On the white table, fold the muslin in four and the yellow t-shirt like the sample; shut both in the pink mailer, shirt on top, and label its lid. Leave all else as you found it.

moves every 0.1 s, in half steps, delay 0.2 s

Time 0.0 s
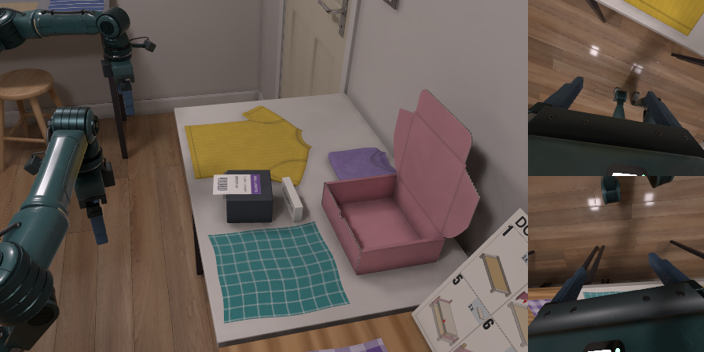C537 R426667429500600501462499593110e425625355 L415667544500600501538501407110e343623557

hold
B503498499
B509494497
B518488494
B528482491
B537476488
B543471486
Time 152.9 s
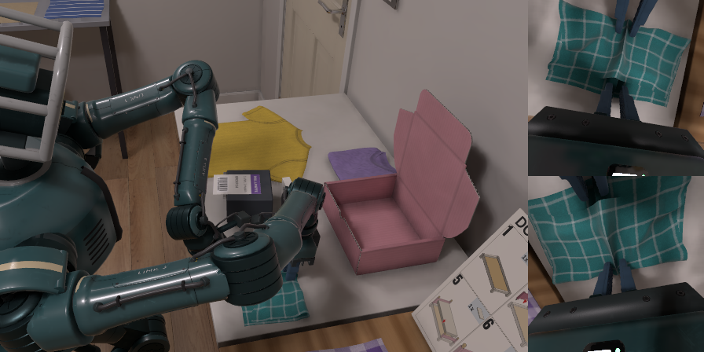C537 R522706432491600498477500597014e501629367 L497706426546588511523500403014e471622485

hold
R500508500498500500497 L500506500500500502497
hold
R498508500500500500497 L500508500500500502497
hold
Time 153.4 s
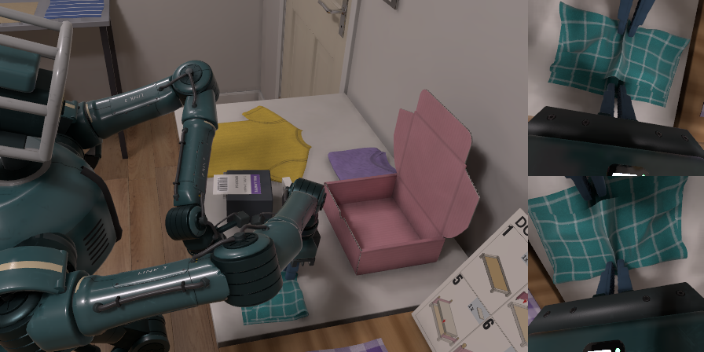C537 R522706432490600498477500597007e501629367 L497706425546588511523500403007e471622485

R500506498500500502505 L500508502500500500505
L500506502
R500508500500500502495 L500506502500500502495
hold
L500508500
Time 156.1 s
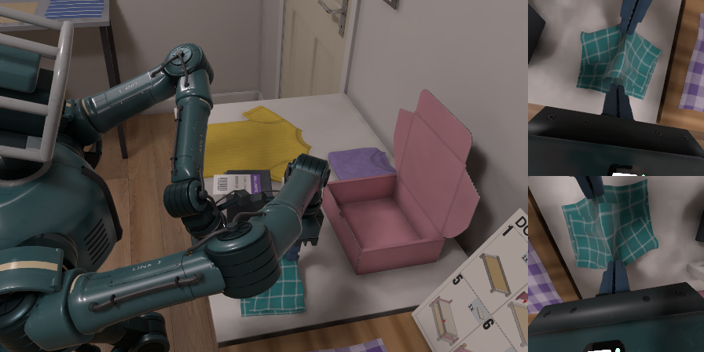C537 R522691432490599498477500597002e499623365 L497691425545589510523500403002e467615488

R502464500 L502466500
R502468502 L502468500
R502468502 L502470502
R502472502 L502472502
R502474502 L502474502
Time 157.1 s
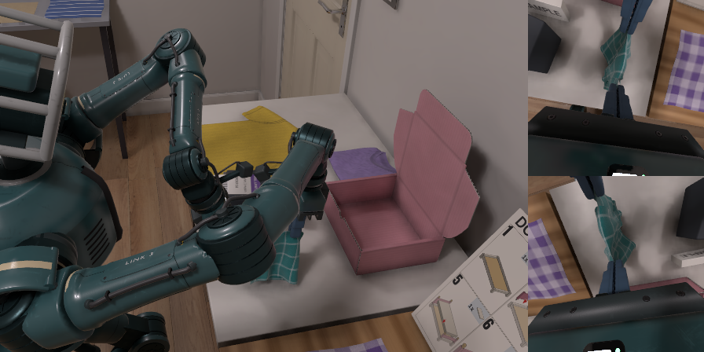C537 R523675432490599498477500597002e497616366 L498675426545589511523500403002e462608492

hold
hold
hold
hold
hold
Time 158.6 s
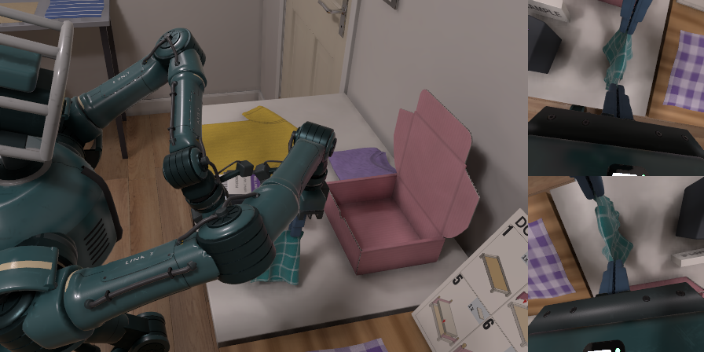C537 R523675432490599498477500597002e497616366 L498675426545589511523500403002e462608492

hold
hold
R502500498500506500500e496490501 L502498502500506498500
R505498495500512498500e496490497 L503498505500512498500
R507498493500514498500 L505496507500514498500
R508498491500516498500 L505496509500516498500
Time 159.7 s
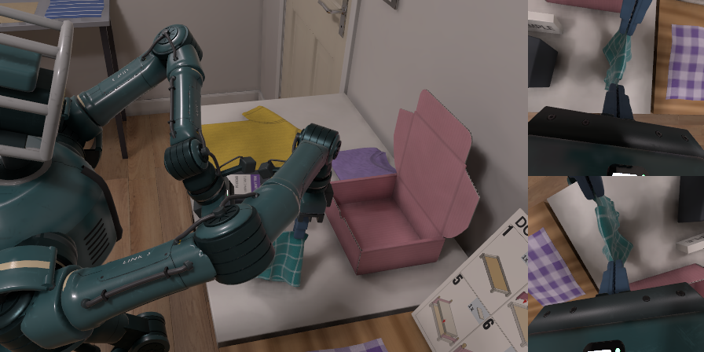C537 R525674430491600500494500600002e496614364 L499674429548587503506500400002e460608498

R508496487503526496500 L510498512501526496500
R508496487503528496500 L512498512501528496500
R508498487503528496500 L514498514503528496500
R508498487503530494500 L516496515503530496500
R508498487503530494500 L516498513503530494500
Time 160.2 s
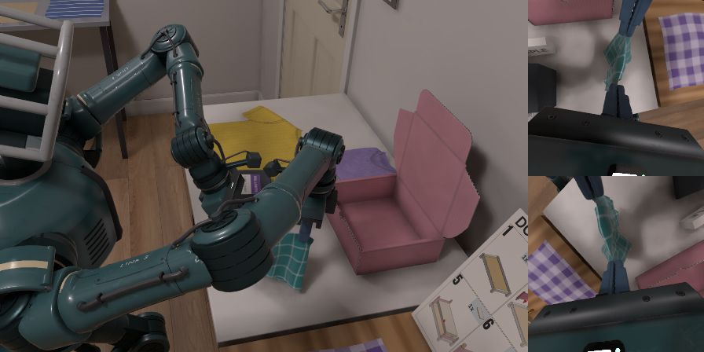C537 R527673427494600503521498598002e496612359 L502674432550586491479502402002e456612509

R508498487503532494500 L518498513503532494500e483512528
R508498487503532494500e492484485 L518498513503532494500
R506500489505532495500e491484482 L520498514503532494500
R506500489505532495500 L520500514505532495500
R506502487505532495500 L522502514505532493500
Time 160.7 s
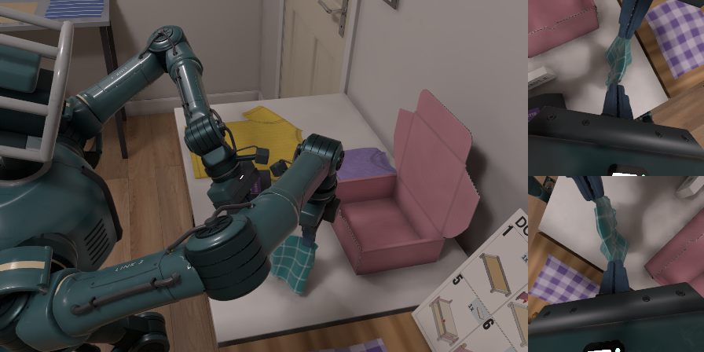C537 R529673423500600507547494588002e494609354 L507673436549584479452506412002e452616516

R506500489505532493500 L522500512505532493500
R504500490508532491500 L522500512507532493500
R504502490508530491500 L523502510508530491500
R504502490508528491500 L523502510508530491500
R503502492508528491500 L523504510508528491500
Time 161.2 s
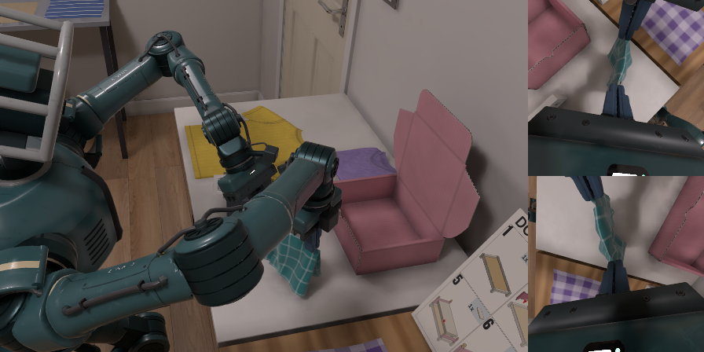C537 R531673421508599511569487572002e492607349 L512673439547583470431513429002e451621520

R503502494508528491500 L523502510508528491500e502508502
R503502494510526491500 L523504508508526491500
R501504494510524491500 L521504506510524491500
R501504494510524491500 L521504506510524491500
R501504496507522493500 L520502503510522491500
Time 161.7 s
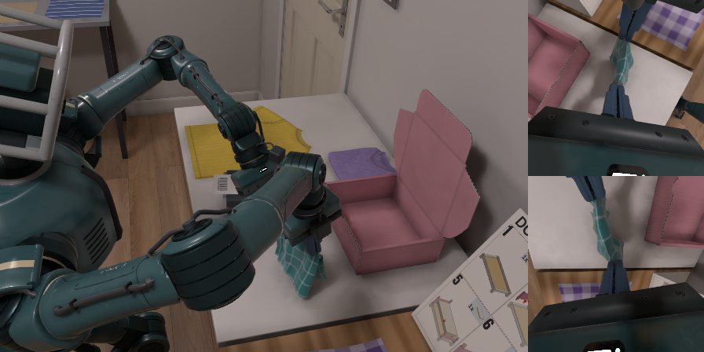C537 R531674419519597515583476550002e490603345 L518674441545582464417524450002e451624522

R502504498507520493500 L517504505508520491500
R502504498509518493500e496500489 L518504503508518491500
R500504498509516493500 L516504503507516493500
R500502498507514495500 L514502502507514495500
R500502498505512495500 L512502504507512495500
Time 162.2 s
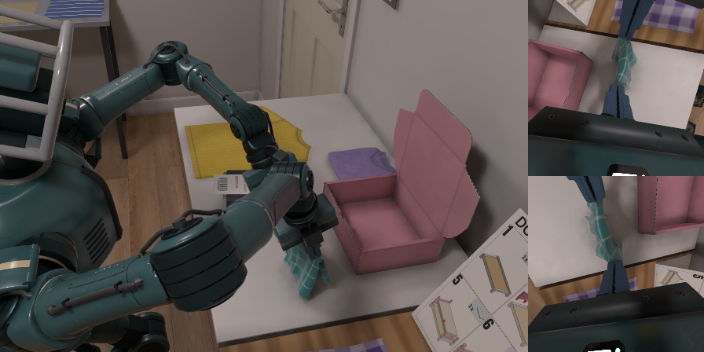C537 R532675418529594517589467531002e488601343 L524675442544581462411534469002e453627521

hold
hold
L500500498500502500500
hold
L500500500
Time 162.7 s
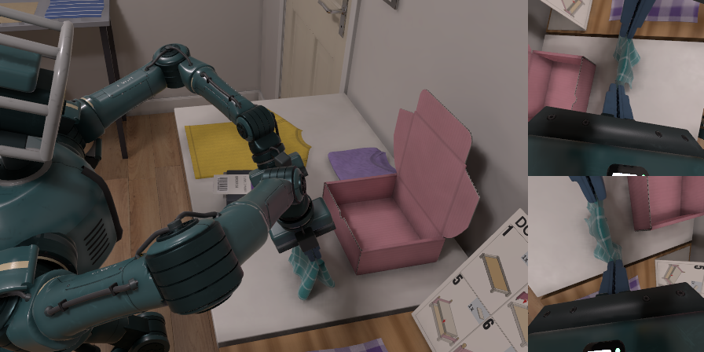C537 R532676418534592519590463522002e487600342 L526676443544582462410538478002e454628520

hold
hold
hold
hold
hold
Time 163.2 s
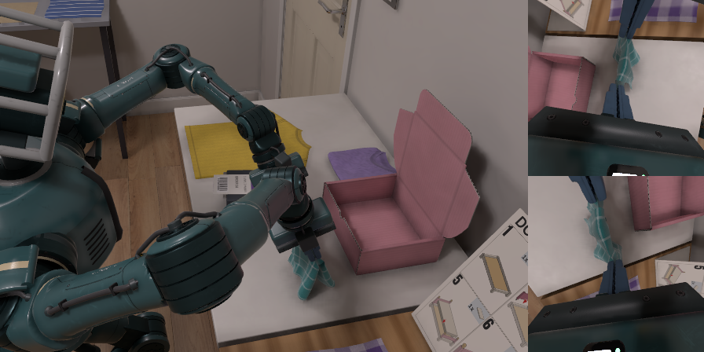C537 R532676418534592519590463522002e487600342 L526675443543582462410538479002e454628520

hold
R498504500502502498500e506510491 L498504500
R496508497503502496500e506514487 L494508499500498498500
R492512497501502494500e506512489 L492512499501498496500
R490512498501500494500e506510491 L490514498501500496500
R490514498 L490514498501500496500
R490514496503500496500 L490514498501500496500
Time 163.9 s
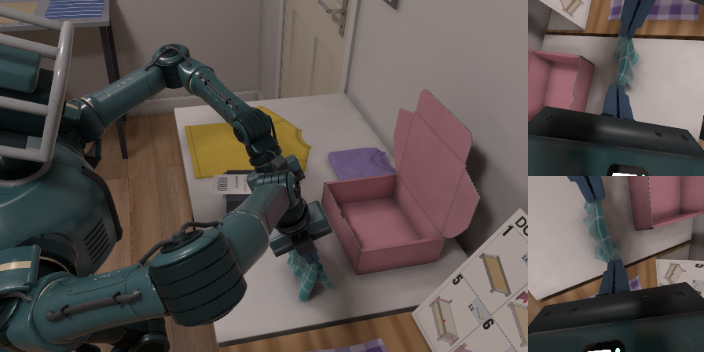C537 R531677417537591519589460521002e488603340 L525677442545581462411540478002e453628521

R487514496 L486512498501500496500
R485510495501500496500 L485512495e493494505
R483510495 L481510495503500496500
R479510494500500498500e501504492 L479508494
R477508494500500498500e504510488 L477508494500500498500
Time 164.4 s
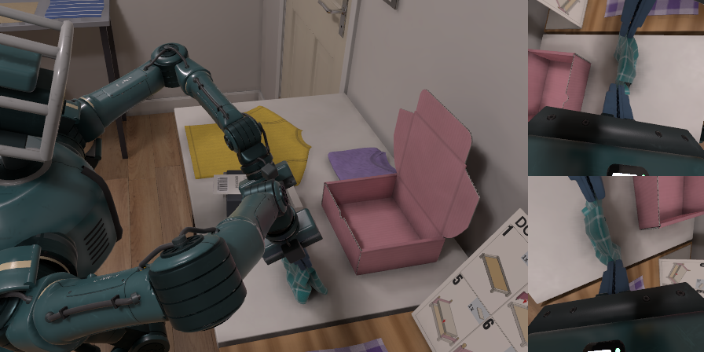C537 R527681416539590520588457520002e488603339 L521681442547580463412542478002e452629522

R474508496500500498500e502510488 L475508494
R472508495500500498500 L473510493500500498500
R473508493500500498500 L474508496
R475510492 L475510494
R475514494500500498500 L473514493502502498500
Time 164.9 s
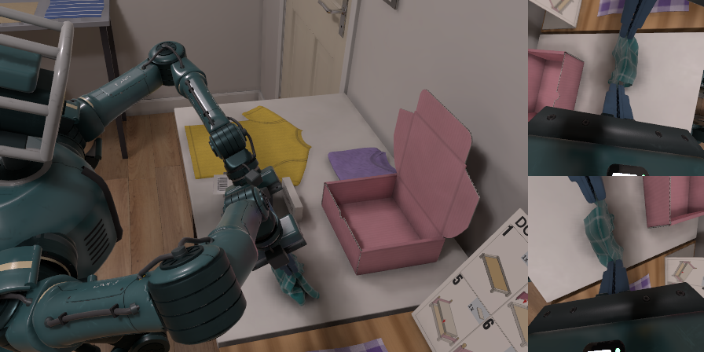C537 R521683415541589521587455520002e488605336 L515683440549579463413545479002e450628524

R475516494 L473516493
R475516494 L477516494500500498500
R475518494 L477516494
R477518494500500498500 L477518494
R479518494 L477520494
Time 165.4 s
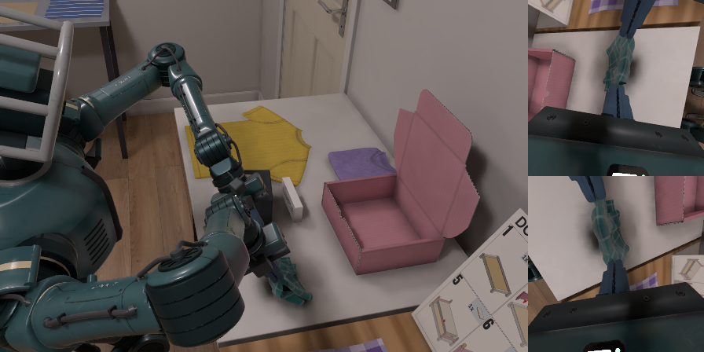C537 R514687413542588521586454520002e487604335 L508687438550578464414546480002e450629525

R479520494 L479520494500500498500
R478520496 L479518494
R476520496 L478518496
R479518494 L478520496
R481516495e503500507 L481518495
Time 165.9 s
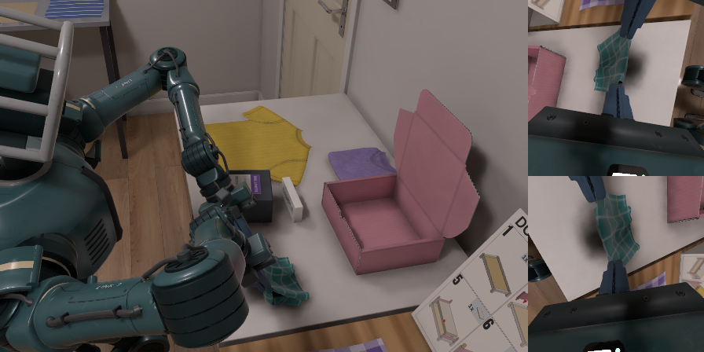C537 R508692412543588521586453520002e489606336 L502692437551578464414547479002e450633526

R481516495 L481516495
R480516497 L481516495
R482516497 L483516495
R485516495 L485514495
R485514495 L485514495
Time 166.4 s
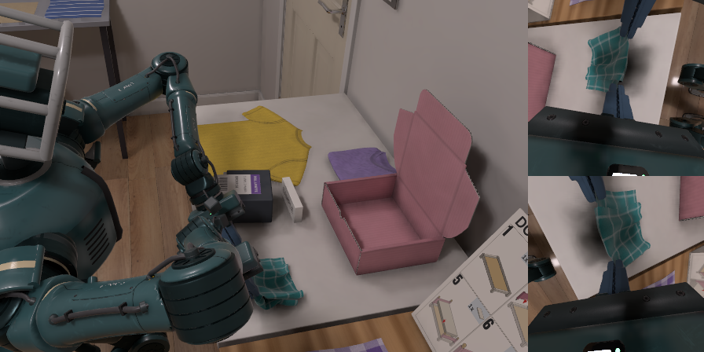C537 R502697411543588521586453520002e490607338 L496696436551578464414547479002e450636526

R486512498 L487512496
R486512498 L486512498
R488510496 L488510498
R490510496 L490510498
R492508499 L492508499
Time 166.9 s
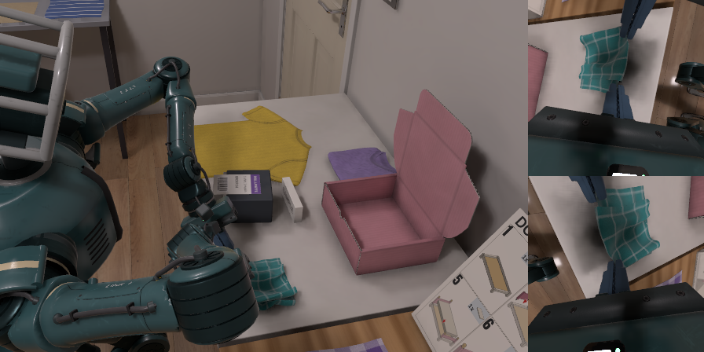C537 R499700410543588521586453520002e492609339 L492700435551578464414547480002e451639526

Le503494494
R498502500 L498502500
hold
R500500500 L500500500
hold
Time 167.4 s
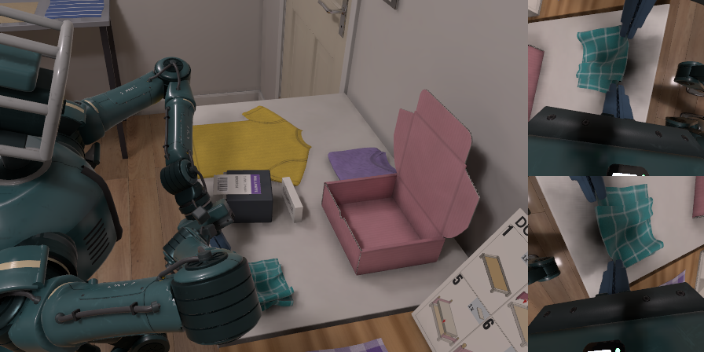C537 R497702410543588521586453520002e492610340 L491701434551578464414547480002e451639526

hold
R496504497 L496506499
R492510497502500498510 L494510497500500498510
R492508497500500498507 L494508497500500500507
R494502497500500500512 L494504499500500500511
R492498499e497492504 L492500499
R490496498500500500508 L488496498500500500511
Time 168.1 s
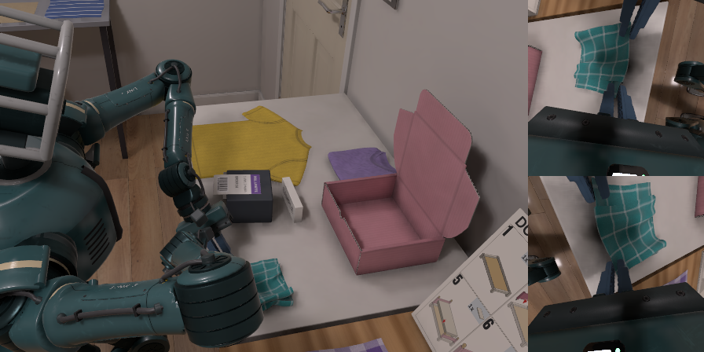C537 R496703409544587521586452520008e493612340 L490703434551578464414547480010e451640525

R488496498 L488494498
R487494496 L488494498
R485492495 L487492496
R485490495500500502504 L485490495500498500504
R488482496497498504500 L486484500501496504500
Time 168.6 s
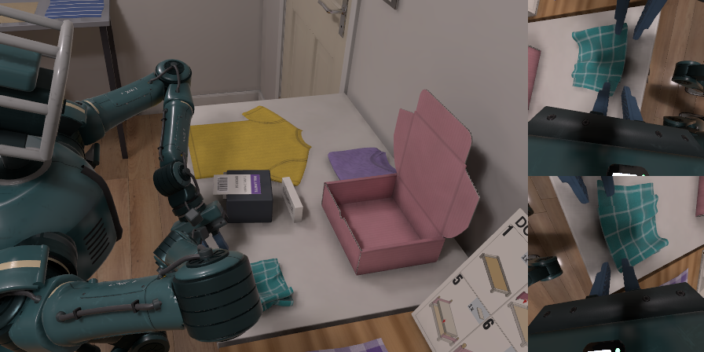C537 R493702408544588521586453520021e492610340 L487702434551578464414547480022e451640525

R491474494495494507500 L488476502501492508500
R493468495492492511500 L489470504500488512500
R493468493490490511504 L491470507500486514503
R495470495490488509500 L492470509500484512500
R499474496491484507500 L494472509500482510500
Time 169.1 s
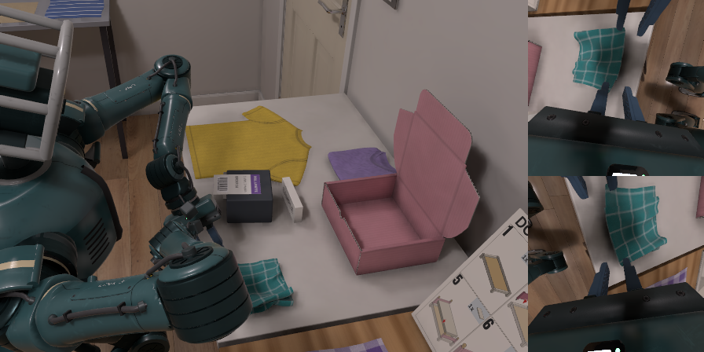C537 R490696407538590519587458525025e489606337 L484697434549581467413542475026e452636525

R502478498489480502500e481482491 L496474512500480510500
R502478498490478500503e483484493 L498474514499476508504
R502478498489476502500 L499472516499472508500
R505478497489476502503 L499472516501472508500
R505480497488474502500 L499474518500470510500
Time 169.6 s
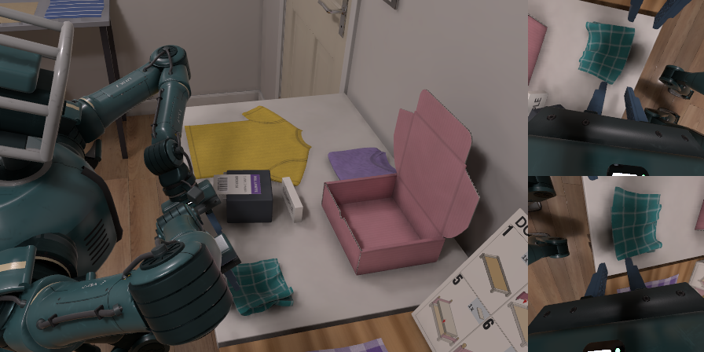C537 R490689406532593516583464542032e484601333 L482689437546585475415534459033e451630524

R504480499488472500500 L499472520500470510504e495468493
R506480499488472500500 L499474520500468510500
R506480499488470502504 L501474520500468510500
R506482499488470502500 L503476521500466510500
R506484501486470502503 L500478522500466510505
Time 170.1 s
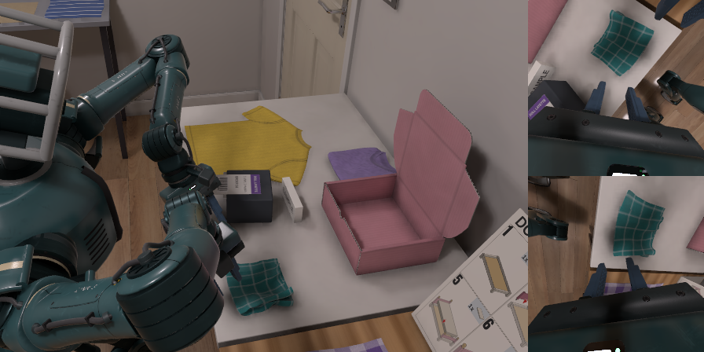C537 R491683405527596513569472567039e482600330 L482681442544589489429526434037e450622522

R508484499486470502500 L501480520500466510500
R508484501486468502500e501496506 L503480521500466512500
R506486501488468502500e499494506 L503482521500466512500
R506484501488470502505 L501484520500466510505
R506484501488470498500 L501488516497466508500
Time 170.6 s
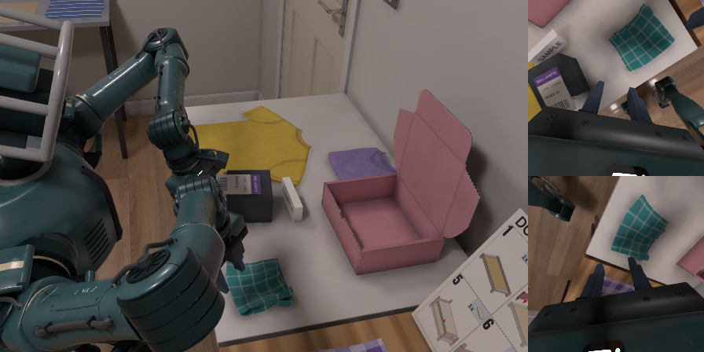C537 R493679405522597508549482585042e482600331 L483676447537593500449521417042e450618521

R506484501490470496503 L504490515495466505503
R506486501492470497500 L503490517493468503500
R508486501494470497500 L502490514491470503503
R506486503494472497500 L504490513492470501500
R506488503495472495505 L504492513492470501500
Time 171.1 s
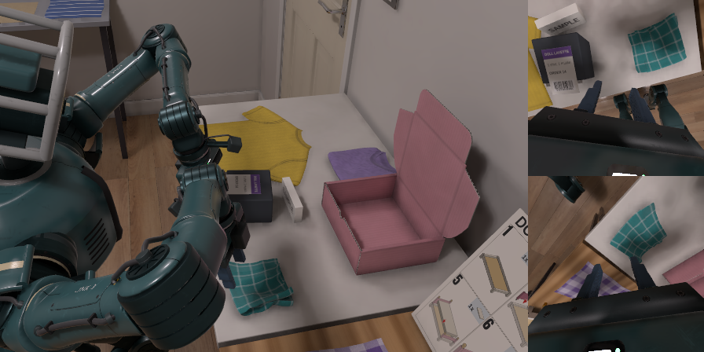C537 R494675406522597505520490597050e482600331 L483672452529595507478514403053e448616521

R506490501495474495500 L504494513492472501500
R506490501494476497500 L504494511492474501504e489494506
R506490501494478497500 L503494509492476499500
R504490501494478497503 L503496509494478499500
R504492501496480497500e496496499 L503498509494480501500
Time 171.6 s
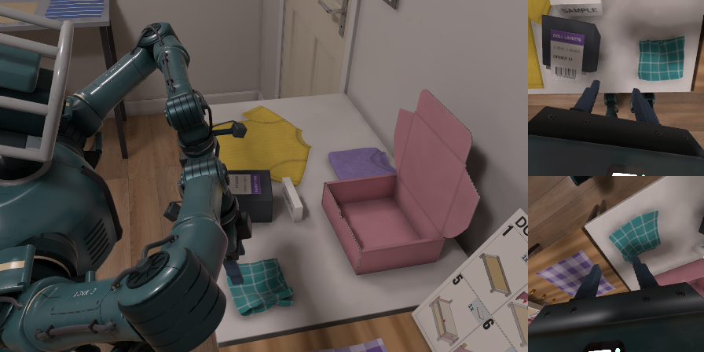C537 R496671406524597506496495600055e483600330 L484670455527596507504506400057e446616523

R504494501496484497500 L505498507494482501503
R504494503496486497500 L503500505496484501500
R504496503498486498500 L501500504496486499500
R502498500 L501500504498492500500
R500498500500498500500
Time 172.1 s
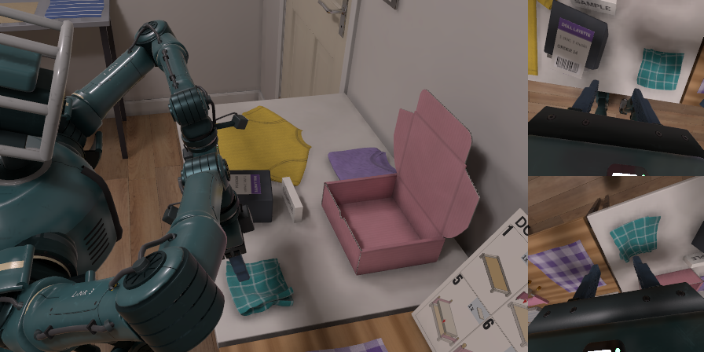C537 R497670406525597506481499598058e482600330 L485669457525597506520501402060e445616524

R500500500 L500500500
hold
hold
B500501500
B500504500
B499507500
